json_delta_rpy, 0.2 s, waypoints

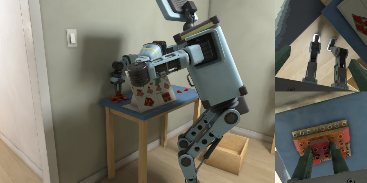R 617 -195 65, 1 0 -100, -57 -82 0, 30. L 279 107 228, 0 0 -100, 0 -100 0, 110. Base. Camera 193 1333 492, 16 -95 -26, -99 -17 1

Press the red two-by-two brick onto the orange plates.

{"right": {"position": {"x": 0.2, "y": -1.4, "z": -5.0}, "grip": 0.00}, "left": {"position": {"x": 0.1, "y": -0.2, "z": 0.2}}}
